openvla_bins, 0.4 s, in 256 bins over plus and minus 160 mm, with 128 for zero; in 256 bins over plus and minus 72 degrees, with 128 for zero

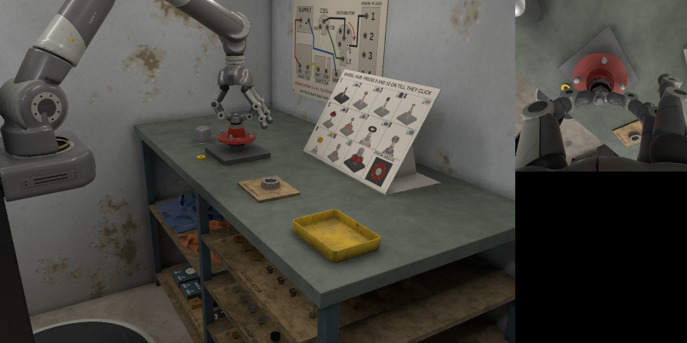R -68 -166 1506, 1 94 34, 98 5 -19, 20, tips 0 -24 157, 30 104 173, 0 19 159, -30 95 176. Base. Camera 484, -1 -94 -35

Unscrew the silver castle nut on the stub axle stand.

128 127 129 127 51 100 10 128 128 128 128 127 128 128 128 128 128 128 128 128 128 128
